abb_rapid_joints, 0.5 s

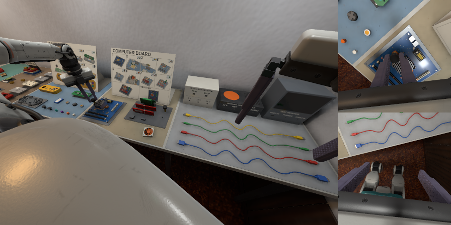R joints 122 21 -89 99 122 -97 80, 370 -46 297, 0 0 -100, 0 -100 0, 128. L joints 16 105 -46 67 -64 71 44, 265 726 66, 0 0 -100, 98 -17 0, 23. Torso joints 351. Head 38 46. Camera 134 49 494, 54 42 -73, 61 -79 0
T_ROB_R: MoveAbsJ [122.4,21.2,-89.5,98.7,121.9,-97.1,79.6], vmax, fine, tool0;
T_ROB_R: g_MoveTo 128.0;
T_ROB_L: MoveAbsJ [16.3,105.0,-46.0,66.6,-63.7,70.5,43.9], vmax, fine, tool0;
T_ROB_L: g_MoveTo 23.3;
Set_torso [350.8];
Set_head [37.8,46.5];

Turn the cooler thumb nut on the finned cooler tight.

T_ROB_R: MoveAbsJ [122.4,21.3,-89.5,98.8,121.9,-97.1,79.7], vmax, fine, tool0;
T_ROB_L: MoveAbsJ [21.7,104.1,-48.6,67.2,-66.8,72.1,-21.5], vmax, fine, tool0;
T_ROB_L: g_MoveTo 0.3;
Set_head [37.7,46.5];
